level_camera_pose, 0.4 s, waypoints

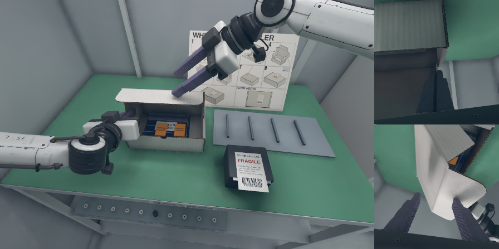R -24 266 398, -70 70 15, -3 18 -98, 66. L -187 392 410, 2 43 90, -100 5 -1, 2. Base. Head 0 48. Camera 1371, 0 74 67, 100 0 0
R494566349430570515497518402066 L453598353502543590400505499002 B500500500 E500500

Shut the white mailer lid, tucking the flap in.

R491577351430570515497518402066 L454598353501545589400503499000
